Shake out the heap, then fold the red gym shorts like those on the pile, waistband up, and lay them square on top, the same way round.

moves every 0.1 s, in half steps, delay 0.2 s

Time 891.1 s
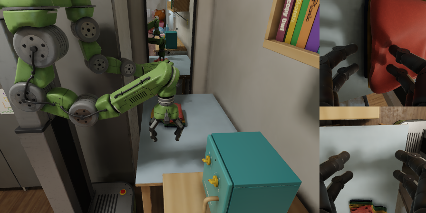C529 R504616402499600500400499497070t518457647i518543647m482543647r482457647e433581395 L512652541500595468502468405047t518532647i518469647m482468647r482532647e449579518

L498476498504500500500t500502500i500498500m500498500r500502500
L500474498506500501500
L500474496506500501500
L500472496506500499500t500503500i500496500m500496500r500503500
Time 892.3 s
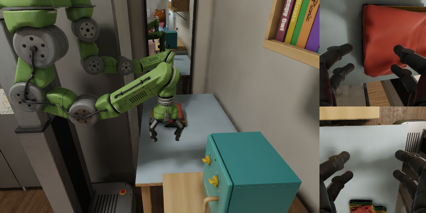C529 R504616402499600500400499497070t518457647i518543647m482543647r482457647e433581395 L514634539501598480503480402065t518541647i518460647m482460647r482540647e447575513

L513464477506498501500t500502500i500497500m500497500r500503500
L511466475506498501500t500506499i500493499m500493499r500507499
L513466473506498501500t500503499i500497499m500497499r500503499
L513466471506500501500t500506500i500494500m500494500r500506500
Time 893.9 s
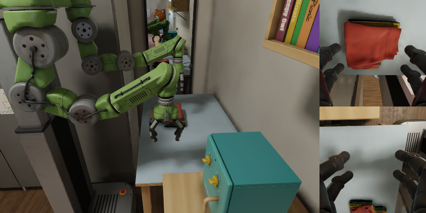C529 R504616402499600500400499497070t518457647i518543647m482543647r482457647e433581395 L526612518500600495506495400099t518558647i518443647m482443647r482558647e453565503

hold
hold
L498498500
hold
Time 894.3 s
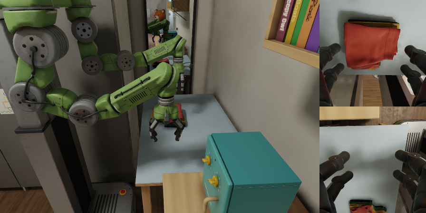C529 R504616402499600500400499497070t518457647i518543647m482543647r482457647e433581395 L526612518500600495506495400099t518558647i518443647m482443647r482558647e453565503

hold
hold
hold
hold
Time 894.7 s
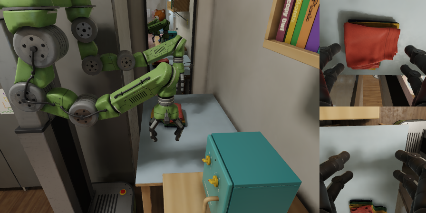C529 R504616402499600500400499497070t518457647i518543647m482543647r482457647e433581395 L526612518500600495506495400099t518558647i518443647m482443647r482558647e453565503

done
